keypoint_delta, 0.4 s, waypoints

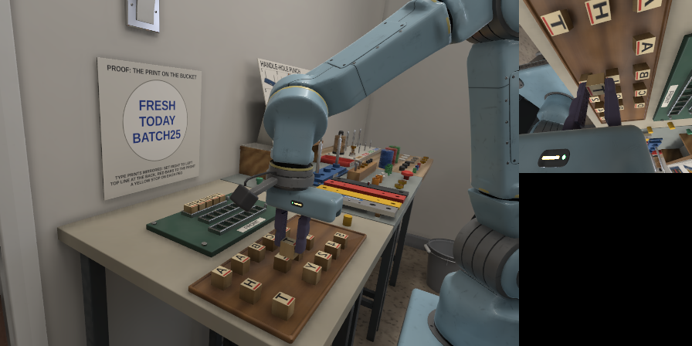R 54 217 446, 0 100 1, -85 0 53, 23. Camera 291, 2 25 97, 100 -8 0

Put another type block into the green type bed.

R442497653497500503505501499
